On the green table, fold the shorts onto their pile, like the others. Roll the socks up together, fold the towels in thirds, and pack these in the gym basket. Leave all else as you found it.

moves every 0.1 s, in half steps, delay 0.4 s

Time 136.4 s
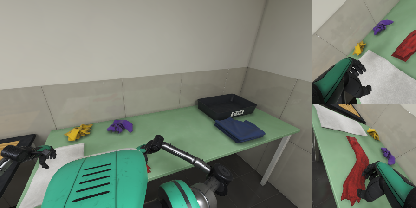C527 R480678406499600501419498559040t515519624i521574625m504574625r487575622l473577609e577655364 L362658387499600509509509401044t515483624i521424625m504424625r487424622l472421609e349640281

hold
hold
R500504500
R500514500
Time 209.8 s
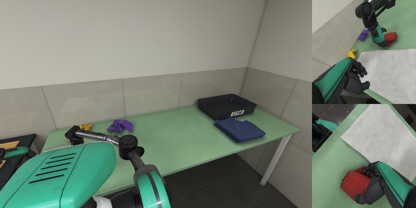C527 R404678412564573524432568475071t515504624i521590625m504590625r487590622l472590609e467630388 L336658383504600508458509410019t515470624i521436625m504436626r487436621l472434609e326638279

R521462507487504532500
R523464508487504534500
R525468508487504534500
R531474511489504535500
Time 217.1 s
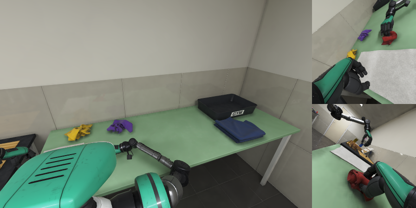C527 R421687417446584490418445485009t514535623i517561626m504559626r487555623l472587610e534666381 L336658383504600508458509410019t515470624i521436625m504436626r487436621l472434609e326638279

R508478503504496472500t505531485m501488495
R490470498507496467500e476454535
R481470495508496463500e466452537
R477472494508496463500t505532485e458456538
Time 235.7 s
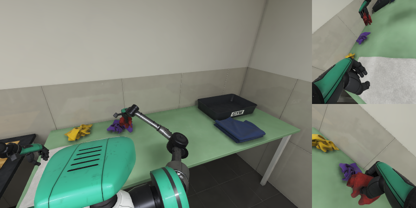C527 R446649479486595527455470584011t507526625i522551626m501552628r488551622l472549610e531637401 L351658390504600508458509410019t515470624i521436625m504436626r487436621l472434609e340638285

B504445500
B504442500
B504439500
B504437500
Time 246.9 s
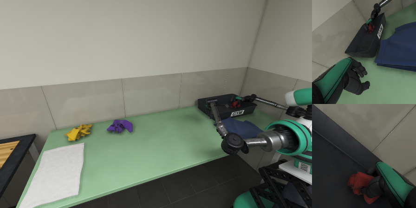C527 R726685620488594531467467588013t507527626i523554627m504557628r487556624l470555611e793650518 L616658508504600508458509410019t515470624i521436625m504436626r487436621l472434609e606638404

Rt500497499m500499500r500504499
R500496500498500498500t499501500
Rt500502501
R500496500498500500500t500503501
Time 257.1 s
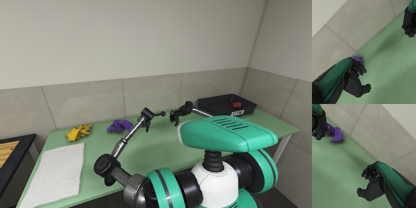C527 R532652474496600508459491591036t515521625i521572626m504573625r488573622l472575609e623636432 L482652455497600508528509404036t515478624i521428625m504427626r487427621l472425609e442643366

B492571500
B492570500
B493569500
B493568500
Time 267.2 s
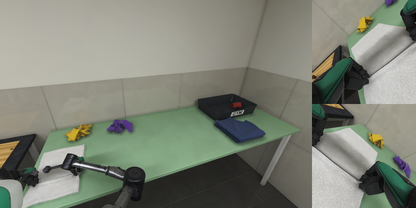C527 R383690398498600502459497591000t515536625i521552626m503551625r488547622l472549609e477651356 L335690379499600503528503404000t515462625i523448626m502450625r487453622l473451610e292658286

Lt506459478
R500508502 L498506500t506458479
Lm503511494
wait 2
R501496506500500498500 L495496505
R498482512 L492482513500498500500
R494466525502502500500 L488464524
R491452535504500501500 L485450534504500501500
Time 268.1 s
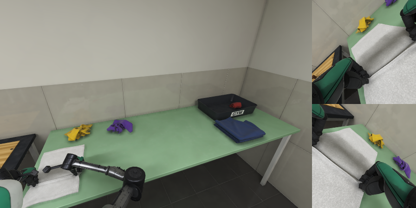C527 R383690398498600502459497591000t515536625i521552626m503551625r488547622l472549609e477651356 L335690379499600503528503404000t515461626i522448626m502450626r487453622l473451610e292657286

R488448541506500501500 L484446540
R485450544 L483450542506500503500
R483452546504500503500 L481452544
R483452546504500503500 L481452546506500501500
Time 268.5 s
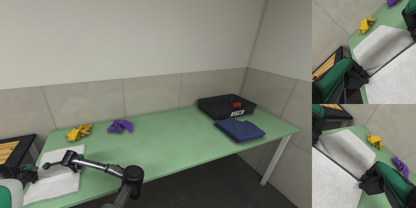C527 R382686402499600503459497591000t515536625i521552626m503551625r488547622l472549609e476650357 L333686383499600503528503404000t515461626i523447626m502450626r487453622l473451610e293656288

R485452546506500503500 L481452546506500501500
R485452544506500501500 L483452544506500501500
R485452546506500501500 L483452544506500503500
R483452546506500503500e470472508 L481452544506500503500
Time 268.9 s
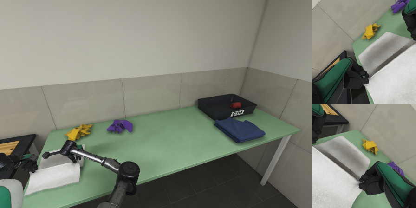C527 R379675411498600505459494591000t515536625i521552626m503551625r488547622l472549609e470646359 L330675392498600506528506404000t515461626i523447626m502450626r487453622l473451610e295652293

R483452546506500503500m502489495 L481452546506500503500
R485454544506500503500 L483454544506500501500e518468525
R489464533506500503500 L487464532
R493478519 L491478519504500501500
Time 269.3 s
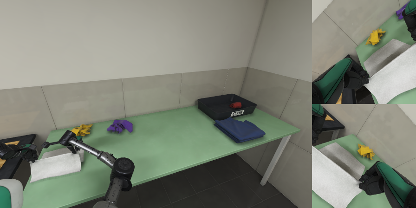C527 R376666420497600509459491591000t515536625i521552626m503551625r488547622l472549609e464642361 L327666401497600509528510404000t515461626i523447626m501450626r487453622l473451610e299648299

R496490510 L497492508
R499496504
L500498500
hold
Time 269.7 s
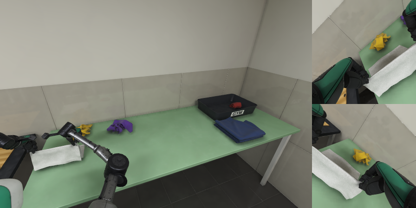C527 R373658428495599512459487590000t515536625i521552626m504551626r488547622l472549609e458636361 L324658409497599512528512405000t515461626i523447626m501450626r487453622l473451610e303642304

hold
hold
hold
hold
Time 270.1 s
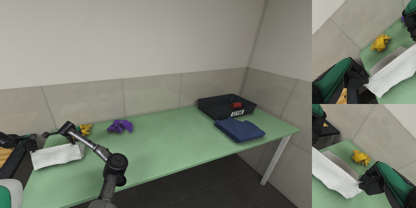C527 R372657429495599512459487590000t515536625i521552626m504551626r488547622l472549609e457636362 L323657410497599513528513405000t515461626i523447626m501450626r487453622l473451610e303642305

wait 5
R503508496502500500500 L501508496502500502500
R504518490506500503500 L504520490506500503500
R507532481510500504500 L507532481512500504500
R510538473515500506500 L508538473516498504500
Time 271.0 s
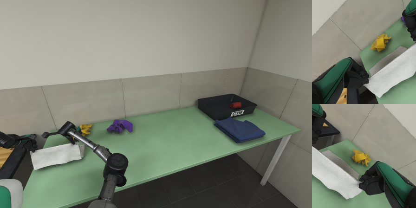C527 R372657429495599512459487590000t515536625i521552626m504551626r488547622l472549609e457636362 L323657410497599513528513405000t515461626i523447626m501450626r487453622l473451610e303642305

R513542466519500509500 L511540467519500507500
R516540462519500511500 L514540464521500507500i496524489
R516538460519500509500 L514538462521500507500
R516538462521500509500 L514538460521500505500
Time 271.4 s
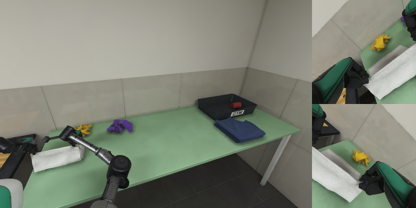C527 R373662426493598517460482590000t515536625i521552626m504551626r488547622l472549609e460639361 L324662407495598518528519406000t515461626i523447626m501450626r487453622l473451610e301645302

R514538462521500509500 L512538459521500505500m504512494
R514538460521500511500e544528480 L514538460523500508500e479528452
R516536460522500512500 L514538460523500508500
R516536460524500512500 L514538460525500508500
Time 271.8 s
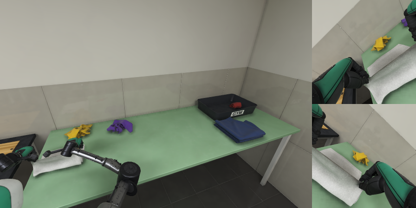C527 R376670419487594531461466586000t515537625i521552626m504551626r488547622l472549609e471646359 L327669401490594532527534410000t514460626i522447626m501450626r487453622l473451610e295653293

R517536458525500510500 L514536460525500508500
R517536458525500510500 L515536458527500508500
R517534458524500512500 L515534456527500508500m504513493
R517530456524500512500 L517532454525500508500
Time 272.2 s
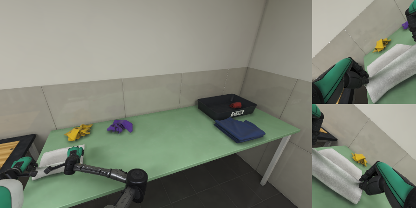C527 R379677412480587545465450579000t515537625i521552626m504551626r488547622l472549609e480652355 L330677393486587547525549417000t514460626i522447626m501450627r487453622l473451610e291659283

R519524452524500512500e524524473 L517524454525500508500
R519518452523500510500 L517518454523500508500
R514510464517500507500 L514510464517500505500
R508506477509500505500 L508506477512500504500e498502486
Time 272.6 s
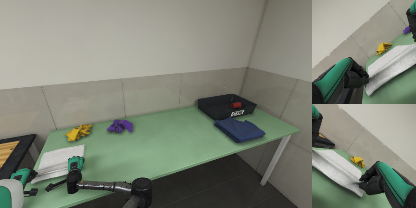C527 R382683404473576560469435569000t515537625i521553626m504551626r488547622l472549609e487660349 L332683385481576563522565428000t514460626i522447626m501450627r487453622l473451610e290665273

R503502492504500503500 L504502490
R502500498 Lt506467482
L498500500
hold
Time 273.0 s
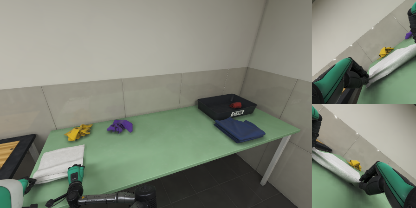C527 R384686396469565569473424559000t515538625i521553626m504551626r488547622l472549609e491664344 L336686377479565573519576438000t515454624i521451625m501450627r487453622l473451610e290670265

hold
R505500495 L501502492
R506502487502502500500 L504502484
R509502481 L507504481
R507502481504500501500 L507502483502500500500
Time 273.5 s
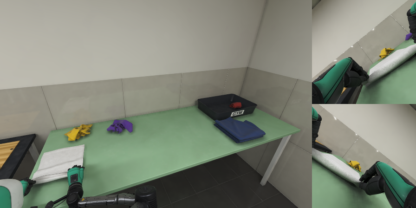C527 R385686395468564570474423559000t515538625i521553626m504551626r488547622l472549609e491665343 L336686376478564574518577439000t513452623i522451625m501450627r487453622l473451610e290669264

R506502489 L504502488
hold
L498500500
hold
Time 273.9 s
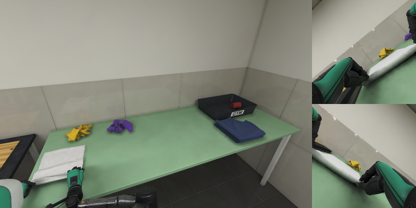C527 R386687392469563571474423558000t515538625i521553626m504551626r488547622l472549609e492665343 L337687373478564574518577439000t513452623i522451625m501450627r487453622l473451610e290670263

hold
R500498498498500500500t504533484i498480491m500492495r499502501l500503500 Lt506473485i497516492m504510493r500497501l499498500
R500496498t502513494i499499499m500505498r499508500l498513502 L500498500500498502500t503495496i499500499m502497498r500489501l498492501
R500494498t500489500i500515500m500517500r499528502l499525501 L500496500t501521502i500482501m501483499r499479501l498478501
R500494498t500479500i500521499m501521500r500529501l501524499 L500494498t500531502i499480500m500481499r500478500l500477500
R501494496t500475501i500521498m500518500r501518499 L501494496t502528502i501479500m500485500r501486499l501485499
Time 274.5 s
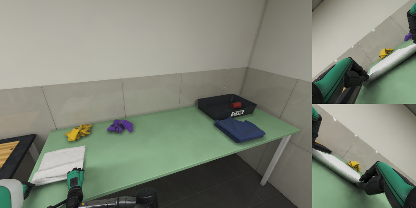C527 R386687391468562571474422557000t515538625i521553626m504551626r488547622l472549609e493666342 L338687372479563575518578439000t513452623i522451625m501450627r487453622l473451610e290670262

R501494494t500487500i500511499l501507499 L503496494i499488499m500489499r501491499l502492499
R504494490498500500500t500496500i500503500 L505494491498500500500t500505499r500494499l501495499
R504492486496500497500 L506490485496500499500m500496500r500496500
R509484479492500497500i500499500 L505484479494500497500
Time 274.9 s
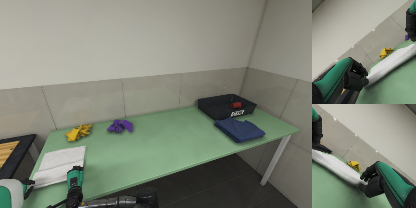C527 R386686391468563571474422558022t515529624i521566626m504567626r487571624l471572610e493665342 L337687372477563574518578439018t515468625i522436626m504435626r487433623l471431611e290670262

R512476476490500496500 L508476475490500496500l500499500
R511462481483500491500t500501500e506472511 L505462479481500495500
R505452491476500488500e499464520 L502450490473500492500
R497446506472500486500e490460527 L497448506469500491500
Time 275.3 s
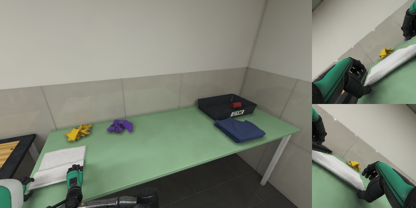C527 R387685389469564570474423559045t515517624i521577626m504577625r488577622l472579609e494665342 L338685370477564573518577439043t515482624i521424625m504424625r487424621l473422609e290670262

R491450517470500485500 L495448519469500491500
R488452528468500485500 L489452529467500491500
R487458534468500485500 L489456535467500489500e501468557
R482464550470500487500 L482462550469500489500
